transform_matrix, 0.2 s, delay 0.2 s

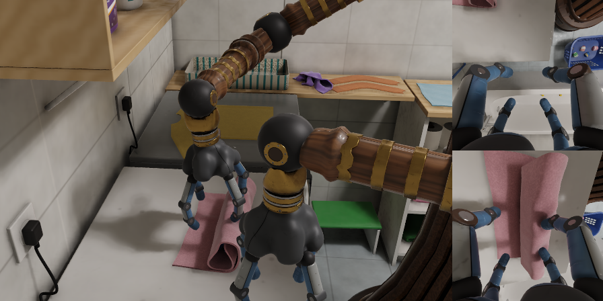R 677 -110 85, -15 6 -99, -33 94 11, 115, tips 0 -85 179, 51 1 179, 0 50 179, -77 0 179. L 690 231 149, 0 0 -100, -94 -34 0, 90, tips 0 55 179, 54 0 178, 0 -55 179, -55 0 179. Camera 949 732 723, -28 -83 -48, -95 32 0
right matrix: -0.931 -0.332 -0.151 0.677 -0.344 0.937 0.064 -0.110 0.121 0.112 -0.986 0.085; gripper: 0.115; thumb: 0.000 -0.085 0.179; index: 0.051 0.001 0.179; middle: 0.000 0.050 0.179; ring: -0.077 0.000 0.179
left matrix: 0.340 -0.940 -0.003 0.690 -0.940 -0.340 -0.004 0.231 0.003 0.004 -1.000 0.149; gripper: 0.090; thumb: 0.000 0.055 0.179; index: 0.054 0.000 0.178; middle: 0.000 -0.055 0.179; ring: -0.055 0.000 0.179

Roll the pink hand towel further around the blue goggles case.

right matrix: -0.939 -0.338 0.067 0.709 -0.341 0.939 -0.036 -0.125 -0.051 -0.057 -0.997 0.088; gripper: 0.116; thumb: 0.000 -0.086 0.178; index: 0.049 0.000 0.179; ring: -0.077 0.000 0.178
left matrix: 0.340 -0.940 -0.003 0.690 -0.940 -0.340 -0.003 0.231 0.002 0.004 -1.000 0.149; thumb: 0.000 0.055 0.178; index: 0.055 0.000 0.179; middle: 0.000 -0.054 0.179
